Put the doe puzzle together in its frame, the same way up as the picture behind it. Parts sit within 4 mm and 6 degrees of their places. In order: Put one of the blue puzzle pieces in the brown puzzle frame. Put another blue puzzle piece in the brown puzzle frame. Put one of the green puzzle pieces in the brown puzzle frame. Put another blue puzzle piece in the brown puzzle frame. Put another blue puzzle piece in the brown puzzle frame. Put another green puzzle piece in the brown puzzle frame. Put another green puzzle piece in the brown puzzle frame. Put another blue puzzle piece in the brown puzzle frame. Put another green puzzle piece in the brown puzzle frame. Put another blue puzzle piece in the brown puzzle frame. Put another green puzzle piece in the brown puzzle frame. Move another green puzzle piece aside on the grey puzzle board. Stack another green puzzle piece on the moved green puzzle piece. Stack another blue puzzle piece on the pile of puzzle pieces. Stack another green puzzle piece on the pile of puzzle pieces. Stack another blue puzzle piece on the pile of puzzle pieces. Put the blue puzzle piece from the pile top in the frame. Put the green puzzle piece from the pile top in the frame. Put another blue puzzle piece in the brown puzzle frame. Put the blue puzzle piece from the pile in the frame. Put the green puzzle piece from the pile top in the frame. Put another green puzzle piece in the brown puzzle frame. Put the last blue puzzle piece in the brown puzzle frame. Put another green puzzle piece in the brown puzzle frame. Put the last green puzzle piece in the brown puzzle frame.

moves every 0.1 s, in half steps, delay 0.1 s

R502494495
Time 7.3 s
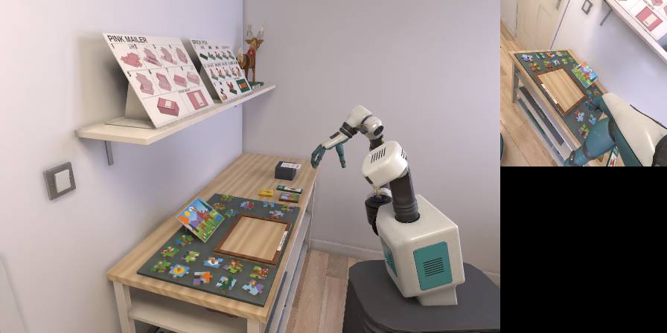C521 R584610545500600499400500498096t515488623i521606624m504606625r487607622l472604602e653621578

hold
Ri501500500r500489501l500498501
Ri502500500m501500500r500458494l502476507
Rm502500500r502437467l506446496
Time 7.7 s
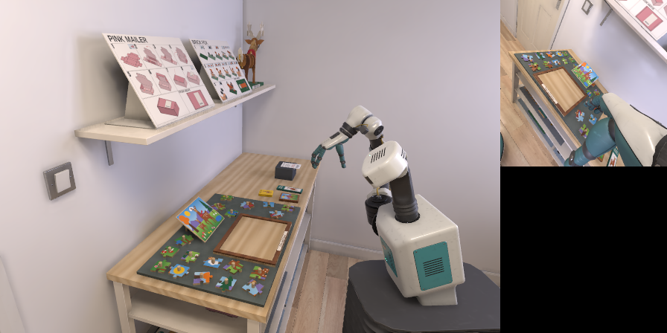C521 R585610545500600499400500498096t515488623i522605624m504606625r487600622l472602603e653621578

Rm502500500r503449447l507439468
Ri501500500r502476456l505461455
Rr501496479l501489465
Rl500501483
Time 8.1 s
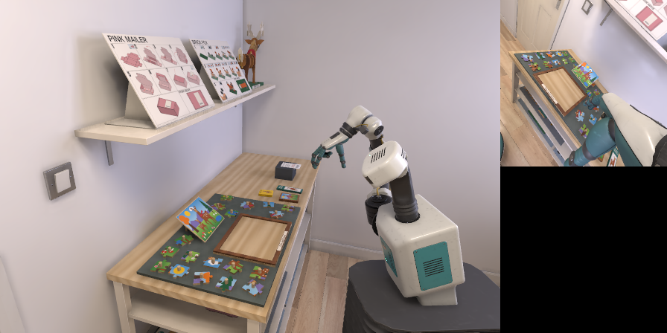C521 R585610545500600499400500498096t515488623i523605624m506606625r490540574l479538577e653621578

Rr500500498
R501490497r500501496l501500497e493500503
R503484497e489496506
R505474496501500502500r500500498e481492511
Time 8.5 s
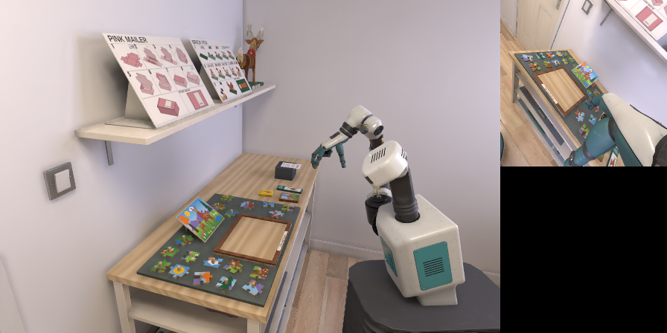C521 R584609545500600499400500498096t515488623i524605624m506606625r490540568l479539560e653621578

R506466493r500500499e465492520
R507456495501500502500e452486525
R513444495500500504500e460474519
R524428495500500506500e550436490
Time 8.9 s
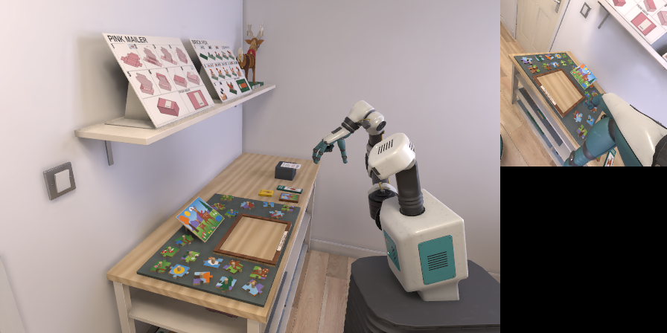C521 R585605545499600499400499498096t515488623i524605624m506606625r490540567l479539560e648618580

R534414494502500510500e612408462
R540408493502502510500e616404457
R534418494500500511500e546440487
R524430495499500509500e509462507
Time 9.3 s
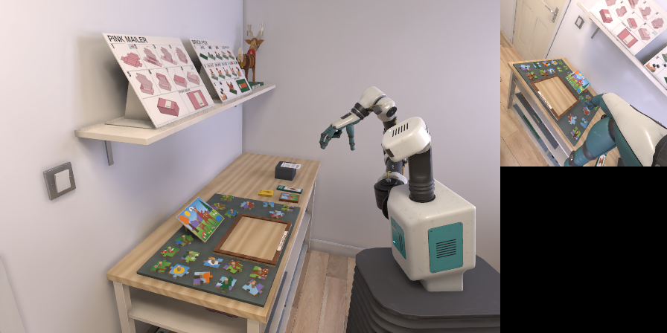C521 R592588545492600500400492498096t515488623i524605624m506606625r490540566l479539560e665602575

R523434498499498509500e511464507
R523434498500500506500e514460503
R526434495500500506500e507462508
R525434493500500506500e505464509
